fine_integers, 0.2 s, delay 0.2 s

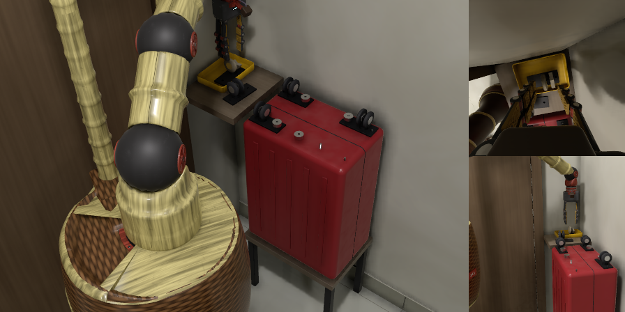R 475 666 104, 0 1 -100, 96 28 0, 51. Camera -135 -844 1206, 26 67 -69, 91 -41 -5
47530,66632,10435,-18746,-25106,-62,5093

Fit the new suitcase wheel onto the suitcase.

46461,63828,10237,-27495,-15140,-16,5094
